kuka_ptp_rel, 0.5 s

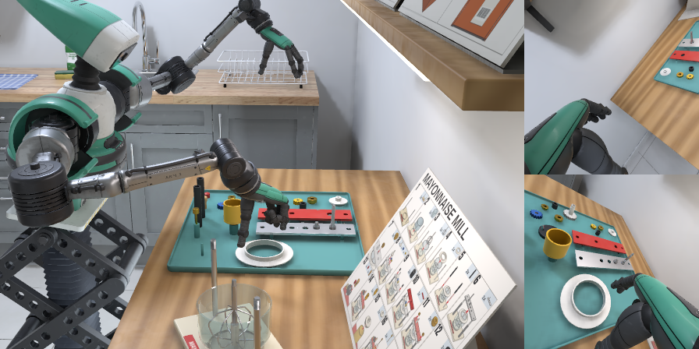R joints 95 79 -79 104 107 -61 -29, 513 -297 88, 1 1 -100, 64 77 1, 96, tips 15 -12 123, 24 106 124, 6 106 126, -10 40 66, -21 39 60. L joints 96 67 -42 86 86 -97 -3, 529 395 293, 0 1 -100, -94 34 1, 96, tips 15 12 123, 21 -106 124, 4 -106 125, -13 -107 122, -28 -104 102. Torso joints 199. Base. Camera 575 -1439 640, -5 94 -35, 100 5 0

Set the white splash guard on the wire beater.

R: PTP_REL {A1 -2.81, A2 -4.54, A3 -1.52, A4 2.30, A5 -6.04, A6 4.72, A7 6.87}
